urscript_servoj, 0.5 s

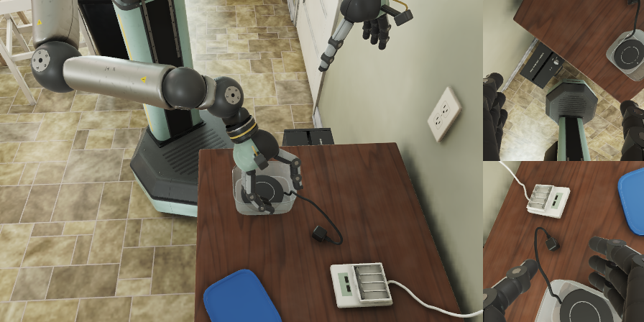R joints 50 30 -50 84 -49 -47 -156, 737 -137 152, 65 14 -75, -15 -94 -31, 57, tips 0 -38 145, 23 37 147, 0 36 146, -23 36 146. L joints 119 13 -122 73 -75 34 -124, 626 127 325, 0 0 -100, 0 -100 0, 126, tips 0 76 145, 23 -74 147, 0 -74 147, -23 -74 147. Torso joints 762. Camera 1020 -442 813, -48 35 -80, 59 81 0
servoj([0.8774, 0.5225, -0.8793, 1.4682, -0.8549, -0.8218, -2.7230]) # right
rq_move(139) # right
set_thumb([0.000, -0.038, 0.145]) # right
set_index([0.023, 0.037, 0.147]) # right
set_middle([0.000, 0.036, 0.146]) # right
set_ring([-0.023, 0.036, 0.146]) # right
servoj([2.0772, 0.2356, -2.1324, 1.2793, -1.3036, 0.5885, -2.1588]) # left
rq_move(0) # left
set_thumb([0.000, 0.076, 0.145]) # left
set_index([0.023, -0.074, 0.147]) # left
set_middle([0.000, -0.074, 0.147]) # left
set_ring([-0.023, -0.074, 0.147]) # left
set_torso([0.762])

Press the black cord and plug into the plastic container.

servoj([1.2305, 0.2498, -1.5115, 0.9008, -0.6751, -0.4344, -3.0088]) # right
rq_move(138) # right
set_thumb([0.000, -0.039, 0.144]) # right
set_index([0.023, 0.036, 0.146]) # right
set_middle([0.000, 0.037, 0.146]) # right
set_ring([-0.023, 0.037, 0.146]) # right
servoj([2.0794, 0.2379, -2.1308, 1.2835, -1.3045, 0.5883, -2.1575]) # left
